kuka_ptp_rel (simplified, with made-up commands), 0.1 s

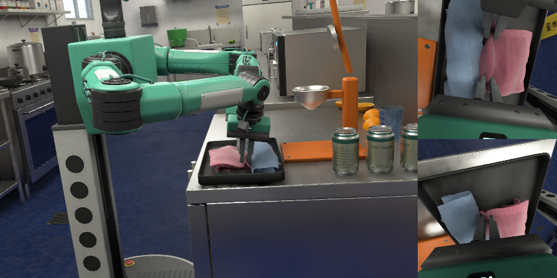R joints 83 71 -88 117 -79 82 -45, 468 -320 37, -13 24 -96, -99 -1 13, 8. L joints 85 -3 -90 88 92 -75 1, 457 -213 37, -13 -25 -96, -99 -1 14, 10. Torso joints 589. Base. Camera 490 -1461 408, -10 96 -26, 99 8 -8

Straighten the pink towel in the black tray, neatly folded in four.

R: PTP_REL {A1 0.61, A2 0.37, A3 0.62, A4 0.55, A5 0.69, A6 0.89, A7 0.38}
R: GRIP(6.3)
L: PTP_REL {A1 0.50, A2 -0.06, A3 0.76, A4 0.12, A5 1.04, A6 -1.01, A7 0.31}
L: GRIP(5.0)
